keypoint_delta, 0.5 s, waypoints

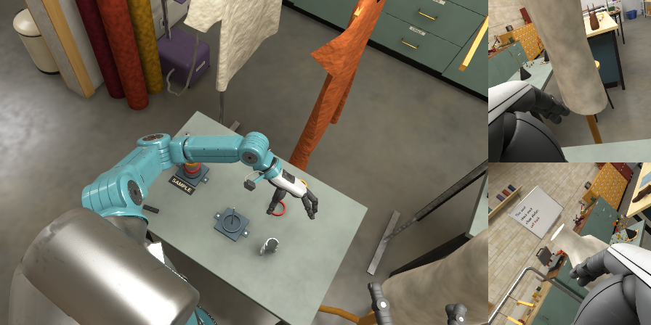R 266 502 79, 20 0 98, 97 15 -20, 96, tips 15 -12 123, 21 106 124, 4 106 125. L 208 974 387, 9 90 -43, -98 15 11, 96, tips 15 12 123, 21 -106 124, 4 -106 125. Base. Camera 1247, 7 87 48, 100 -8 0

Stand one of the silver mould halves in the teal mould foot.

R499500500501500500500500499 L494559472451478513447514478t500500500i500500500m500500500 B500500500
